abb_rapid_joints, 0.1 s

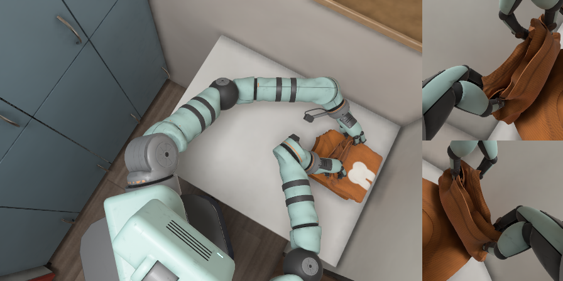R joints 90 -4 -80 59 70 -130 143, 556 91 115, 29 -34 -89, 87 -30 40, 3, tips 10 30 104, 18 46 105, 4 47 105. L joints 54 42 -30 67 119 -58 -47, 652 174 115, 30 -35 -89, -38 81 -45, 2, tips 16 -33 103, 18 -47 105, 4 -46 104. Torso joints 233. Base. Camera 163 56 1146, 6 22 -97, 96 -28 0
T_ROB_R: MoveAbsJ [90.2,-3.7,-80.3,58.6,69.9,-130.3,142.8], vmax, fine, tool0;
T_ROB_R: g_MoveTo 3.5;
T_ROB_R: Set_thumb [9.6,30.4,103.5];
T_ROB_R: Set_index [17.8,45.6,105.0];
T_ROB_R: Set_middle [3.6,47.2,104.8];
T_ROB_L: MoveAbsJ [54.1,42.5,-30.1,66.8,118.8,-57.9,-47.1], vmax, fine, tool0;
T_ROB_L: g_MoveTo 1.7;
T_ROB_L: Set_thumb [15.5,-32.6,103.4];
T_ROB_L: Set_index [17.5,-47.3,105.0];
T_ROB_L: Set_middle [4.2,-46.5,104.3];
Set_torso [233.5];
Set_base [0.0,0.0,0.0];

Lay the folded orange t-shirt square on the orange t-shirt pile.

T_ROB_R: MoveAbsJ [91.1,-3.7,-81.5,58.6,72.1,-128.5,143.3], vmax, fine, tool0;
T_ROB_R: g_MoveTo 0.0;
T_ROB_R: Set_thumb [14.8,47.2,97.4];
T_ROB_R: Set_index [16.7,33.9,99.9];
T_ROB_R: Set_middle [4.0,41.4,102.4];
T_ROB_L: MoveAbsJ [54.3,43.4,-31.4,67.6,117.8,-57.9,-44.8], vmax, fine, tool0;
T_ROB_L: g_MoveTo 0.0;
T_ROB_L: Set_thumb [14.3,-46.5,97.1];
T_ROB_L: Set_index [16.8,-35.0,99.9];
T_ROB_L: Set_middle [4.2,-42.6,102.1];
Set_base [0.1,-0.1,0.0];
